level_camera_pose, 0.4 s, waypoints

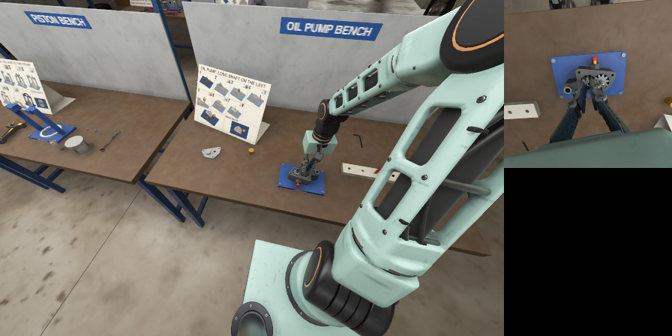R 233 578 409, 0 100 0, -100 0 4, 11. Base. Camera 671, 0 82 58, 100 0 0
R558644352500600500400500504011 B500500500

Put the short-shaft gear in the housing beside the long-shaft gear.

R558648352500600500400500504000
